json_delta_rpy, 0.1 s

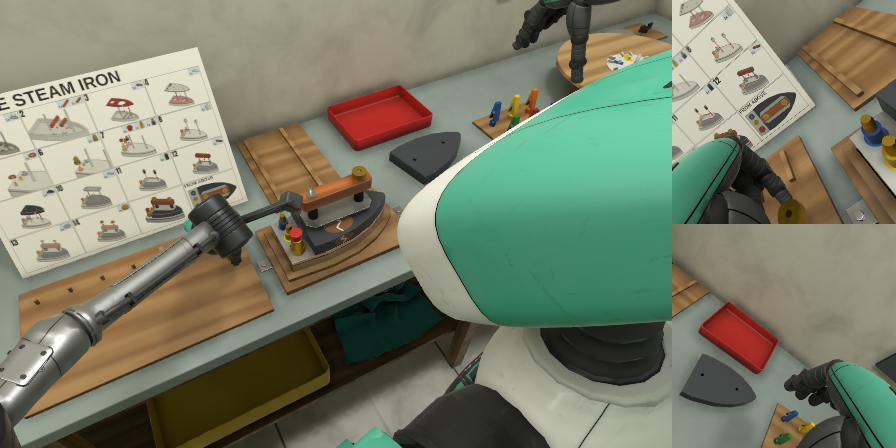R 381 -416 303, 0 0 -100, 98 -20 0, 96, tips 15 -12 123, 21 106 124, 4 106 125, -13 107 122, -28 104 102. L 561 92 56, 6 -1 -100, -98 19 -6, 9, tips 15 -29 124, 15 -63 125, 7 -45 63, -10 -43 56, -22 -41 51. Base. Camera 73 240 655, 53 -40 -75, -63 -78 -2

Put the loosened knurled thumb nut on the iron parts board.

{"left": {"position": {"x": 0.4, "y": -0.2, "z": -8.5}, "grip": 0.00}}
